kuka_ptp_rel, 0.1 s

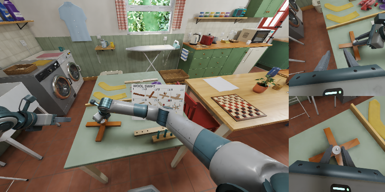R joints 60 -2 -75 82 -137 74 28, 628 230 70, 32 38 -87, 77 -64 0, 37. L joints 20 61 -7 135 -123 90 34, 546 389 221, 58 -9 -81, -15 -99 0, 56. Torso joints 727. Base. Head -10 40. Camera 139 -12 681, 75 -13 -65, -17 -98 0

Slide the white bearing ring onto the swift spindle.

R: PTP_REL {A1 0.04, A2 -0.06, A3 -0.01, A4 -0.06, A5 0.03, A6 0.03, A7 -0.01}
R: GRIP(53.7)
